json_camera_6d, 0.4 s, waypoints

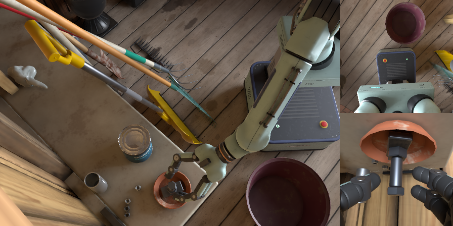R 19 220 971, -73 56 39, 45 82 -35, 46, tips 0 -35 177, 15 33 178, -15 34 178. L 738 20 750, 1 38 92, -100 4 -1, 152, tips 0 92 177, 15 -91 178, -15 -91 178. Camera 1990, -1 -38 -93
{"right": {"position": [0.019, 0.220, 0.971], "rotation": [0.520, 0.078, 0.851, 0.446, 0.825, -0.348], "gripper": 0.046, "thumb": [0.000, -0.035, 0.177], "index": [0.015, 0.033, 0.178], "middle": [-0.015, 0.034, 0.178]}, "left": {"position": [0.738, 0.020, 0.750], "rotation": [0.038, 0.924, -0.380, -0.999, 0.038, -0.008], "gripper": 0.152, "thumb": [0.000, 0.092, 0.177], "index": [0.015, -0.091, 0.178], "middle": [-0.015, -0.091, 0.178]}}

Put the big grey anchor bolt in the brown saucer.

{"right": {"position": [0.053, 0.191, 0.946], "rotation": [0.520, 0.078, 0.851, 0.446, 0.825, -0.348], "gripper": 0.046, "thumb": [0.000, -0.035, 0.176], "index": [0.015, 0.034, 0.178], "middle": [-0.015, 0.034, 0.178]}, "left": {"position": [0.738, 0.020, 0.750], "rotation": [0.038, 0.924, -0.380, -0.999, 0.038, -0.008], "gripper": 0.152, "thumb": [0.000, 0.092, 0.177], "index": [0.015, -0.091, 0.178], "middle": [-0.015, -0.091, 0.178]}}
